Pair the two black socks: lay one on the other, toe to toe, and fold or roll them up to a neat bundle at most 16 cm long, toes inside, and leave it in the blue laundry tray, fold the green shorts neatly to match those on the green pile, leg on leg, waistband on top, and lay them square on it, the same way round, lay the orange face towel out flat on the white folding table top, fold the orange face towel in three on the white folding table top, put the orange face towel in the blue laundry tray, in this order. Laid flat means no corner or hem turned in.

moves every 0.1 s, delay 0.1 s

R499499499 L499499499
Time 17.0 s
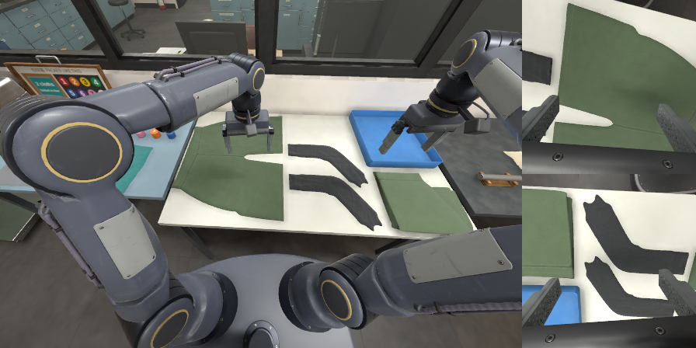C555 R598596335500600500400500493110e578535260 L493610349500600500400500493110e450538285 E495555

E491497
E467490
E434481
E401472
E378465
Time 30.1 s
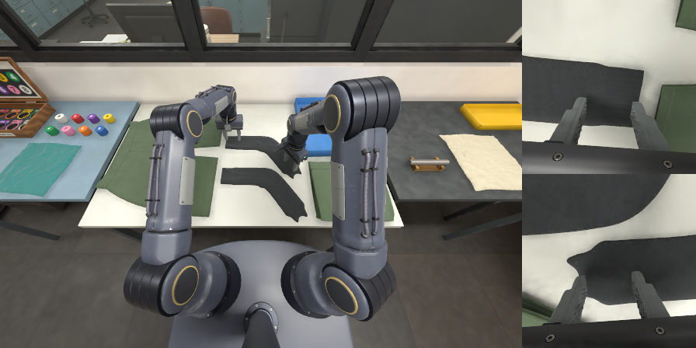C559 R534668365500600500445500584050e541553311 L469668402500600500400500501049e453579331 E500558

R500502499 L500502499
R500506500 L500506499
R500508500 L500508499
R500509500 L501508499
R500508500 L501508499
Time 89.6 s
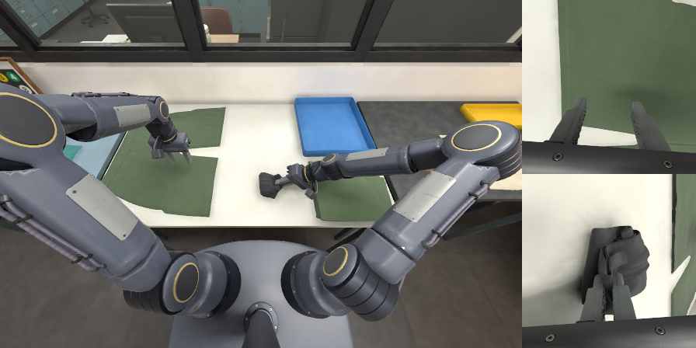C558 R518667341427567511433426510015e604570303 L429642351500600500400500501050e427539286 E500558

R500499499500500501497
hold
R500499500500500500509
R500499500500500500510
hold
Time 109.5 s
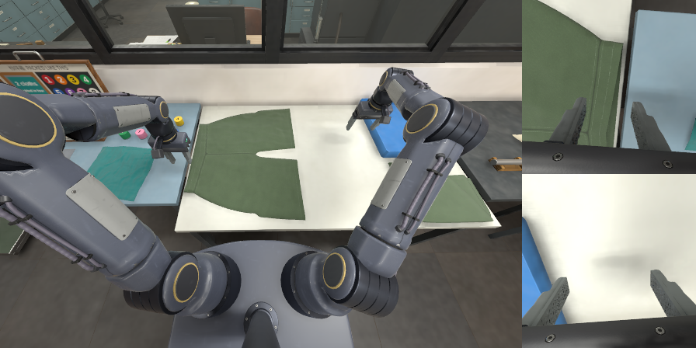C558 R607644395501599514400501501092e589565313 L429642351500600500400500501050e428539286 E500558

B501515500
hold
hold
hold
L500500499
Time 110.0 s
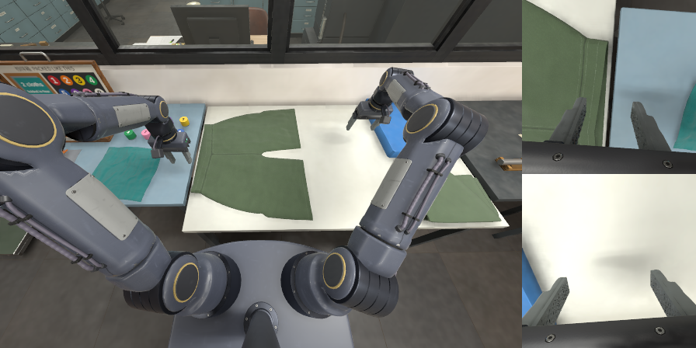C558 R607644395500599514400500501092e587565313 L429642351500600500400500501050e426539286 E500558

hold
hold
hold
R494499498500495500500 L501499501500505500500
R488499498499490499503 L502500504500510500503
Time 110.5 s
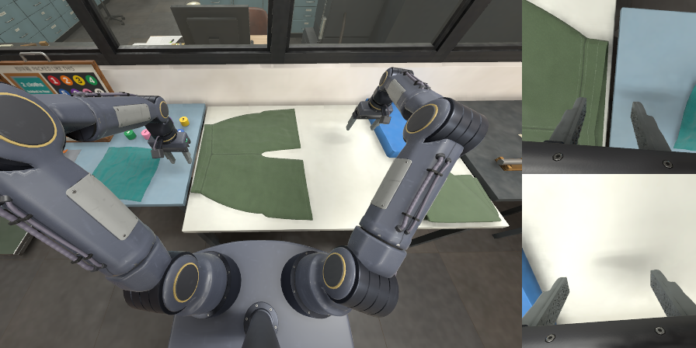C558 R605644394500599514400500496092e587565313 L429642351500600500400500506050e426539286 E500558

R484499497499487499500 L503500506500512500500
R482500497499487499505 L503500507500513500505
R481499497499486499500 L503500507500514500500
R480499497498485499507 L503500508501514500500
R479500496498483499500 L503501509501516500500
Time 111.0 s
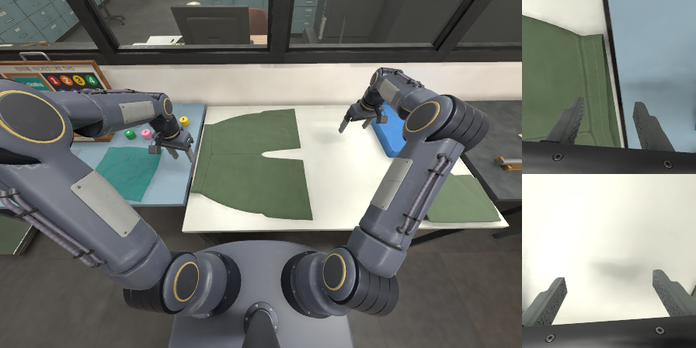C558 R596644393499599511405502470099e585563313 L431642356500600500405500531055e426541289 E500558

R477501495498482499500 L503501510500517500504
R476500495498482499500 L504501511500517500500
R476501495498482499504 L504502511500517500500
R475501495499482499500 L504503512500518500500
R473501495498481499500 L504503513500519500505
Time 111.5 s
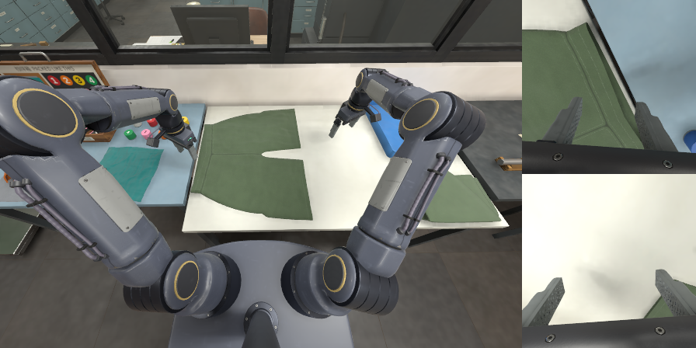C558 R582645391498600507420503440103e582562313 L433644362500600500420500560064e426544295 E500558

R474501495498481498500 L504503513501519500500
R473503494498481499504 L504504513501519500500
R474502494498481499500 L504504514500518500500
R474503494498481499500 L504504514500518500505
R473503494498481499500 L504505514500518500500
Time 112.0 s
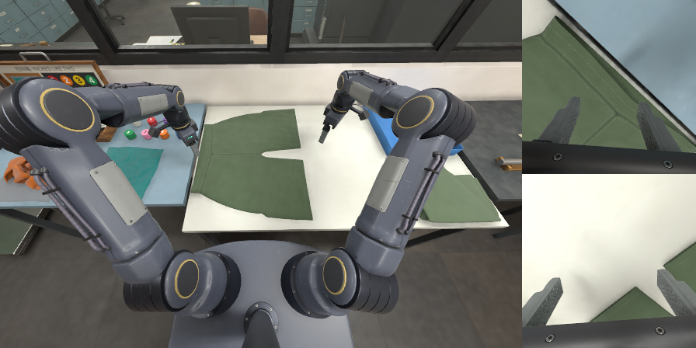C558 R570647389499600503444502417107e578561314 L435646369500600500443500582069e426548301 E500558

R474503493498482499503 L503505514500518500500
R475504494499482499500 L504506514500517500500
R476506495499483499500 L503508513501517500500
R477511495499484499500 L503513513501516500500
R477517495500484500500 L503518513500515500500
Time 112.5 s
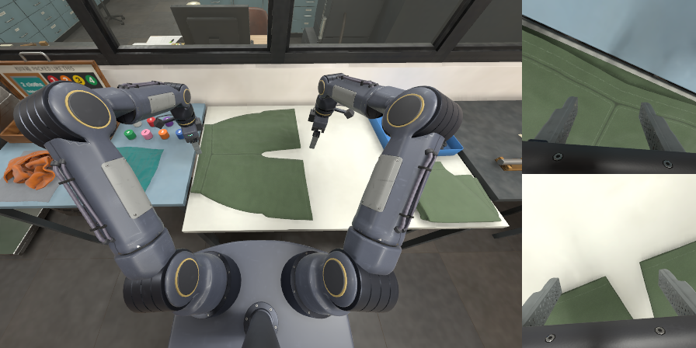C558 R556650387500600500474500404110e574562316 L437651377500600500472500596069e425555309 E500558

R478523495500485501500 L504523513500515500500
R479525495500486500500 L503525513501514500500
R480525495500487500500 L502525512501513500500
R482522495501489500500 L502521510500511500500
R490514496501493500500 L501513506500507500500
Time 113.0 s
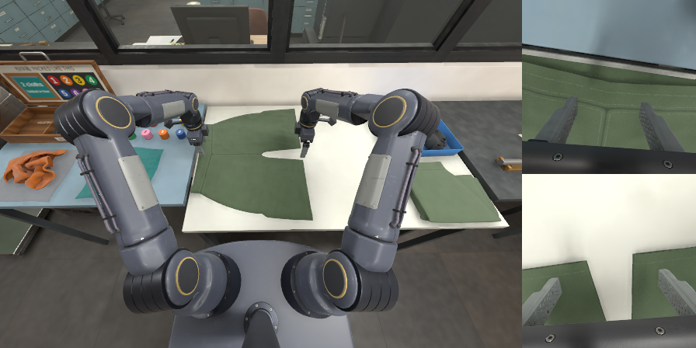C559 R545663384500600500499500400110e571566320 L439664384500600500497500600069e425564318 E500558

hold
hold
hold
hold
hold
R500503499 L501503498
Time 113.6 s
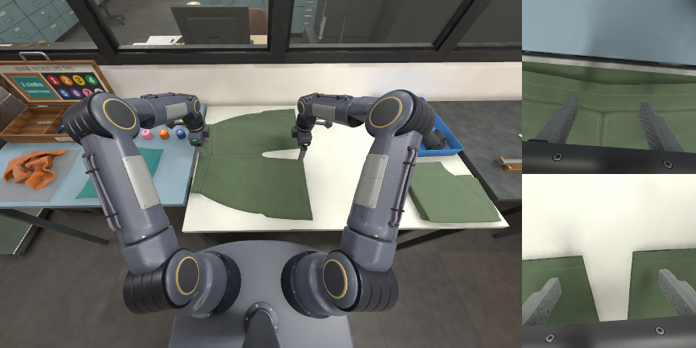C559 R544665384500600500501500400110e571567321 L439665384500600500499500600069e425565318 E500558

R500507499 L501507496
R500510499 L501510495
R500511499 L500511496
R500512499 L500512497
R500513499 L501512498
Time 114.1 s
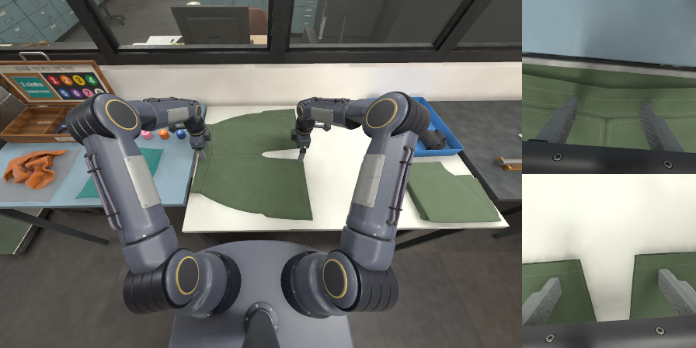C559 R544670384500600500501500400110e570569323 L439670383500600500499500600069e425567320 E500558

R500511499 L501510499
R500509499 L500509499
L500505499
R500501499
hold
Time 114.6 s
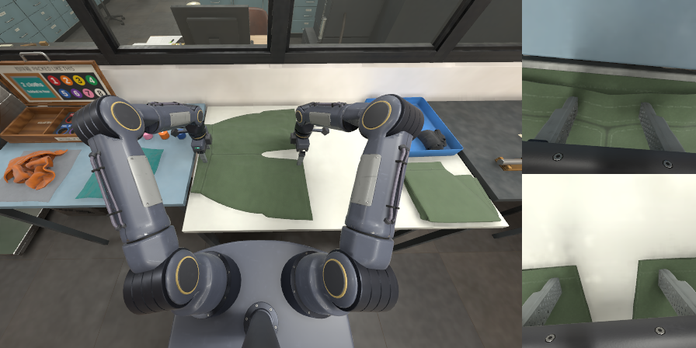C558 R544674384500600500501500400110e570571324 L439674383500600500499500600069e425569321 E500558

hold
R500501499500500500490 L500501499500500500493
hold
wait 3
R501501499500500500497
hold
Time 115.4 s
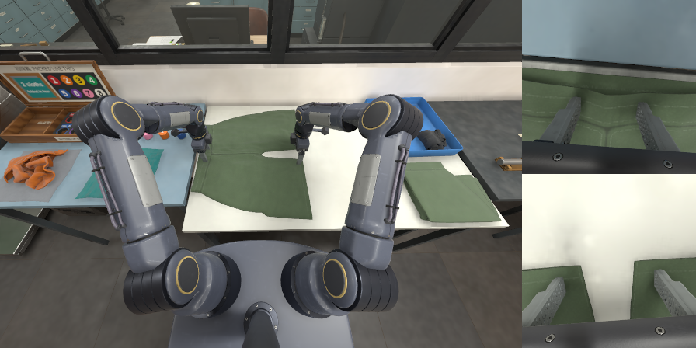C558 R544674384500600500501500400097e570571324 L439674383500600500499500600062e425569321 E500558

hold
R500501499500500500490 L500501499500500500492
hold
hold
hold
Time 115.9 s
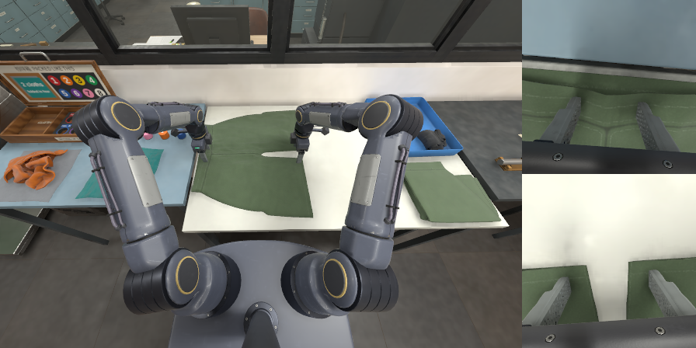C558 R544674384500600500501500400088e570571324 L439674383500600500499500600054e425569321 E500558

R500501499500500500490 L500501499500500500493
hold
R501501499500500500497
hold
R501501499500500500490 L500501498500500500493
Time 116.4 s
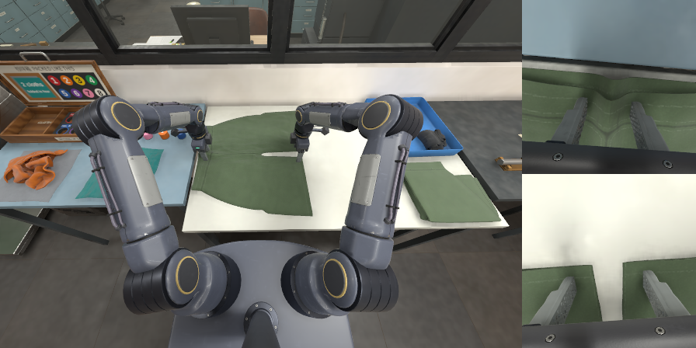C558 R544674384500600500501500400075e570571324 L439674383500600500499500600048e425569321 E500558

hold
hold
hold
R500501499500500500490 L500501499500500500493
hold
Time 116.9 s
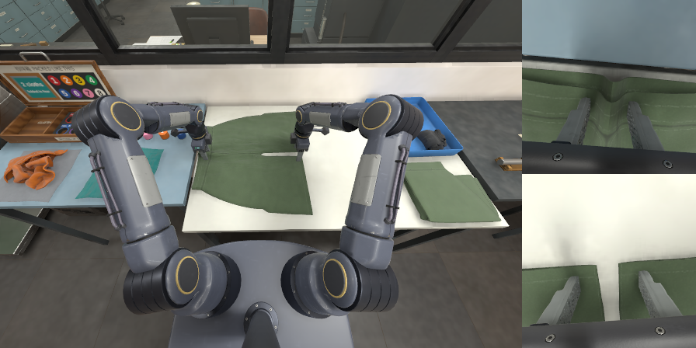C558 R544674384500600500501500400056e570571324 L439674383500600500499500600034e425569321 E500558

R501501499500500500497
hold
R501501499500501500490 L500501499500500500492
hold
hold
